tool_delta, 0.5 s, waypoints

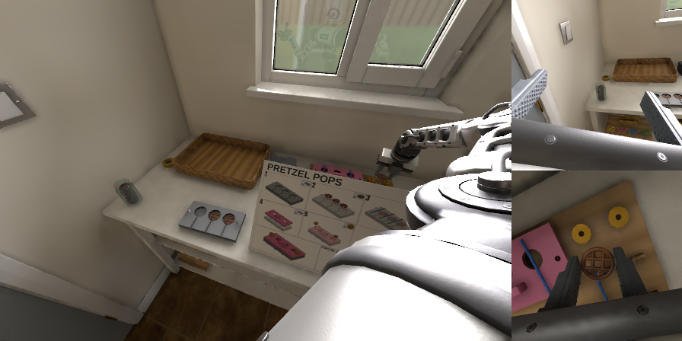R 528 483 511, 14 96 24, 87 0 -50, 38. L -518 151 -91, 6 7 100, 93 35 -8, 110. Base. Head -36 42. Camera 574, 0 67 74, 100 0 0

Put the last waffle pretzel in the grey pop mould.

R497378494501487497498 L500500500 B500500500
